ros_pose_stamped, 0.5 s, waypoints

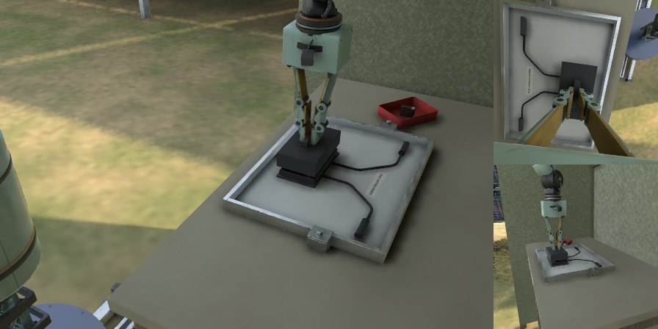R 480 -643 92, 0 0 -100, 0 100 0, 13. Base. Camera -410 -972 635, 73 40 -56, 48 -88 -1
pose: {position: {x: 0.4803, y: -0.6428, z: 0.0921}, orientation: {x: 0.002, y: 1.000, z: 0.001, w: 0.002}}
gripper: {position: 0.0127}
base: {forward: 0.0000, left: 0.0000, turn_left: 0.000}

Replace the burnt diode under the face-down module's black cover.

pose: {position: {x: 0.4816, y: -0.6433, z: 0.0855}, orientation: {x: 0.002, y: 1.000, z: -0.001, w: -0.001}}
gripper: {position: 0.0000}
base: {forward: -0.0001, left: -0.0001, turn_left: 0.000}
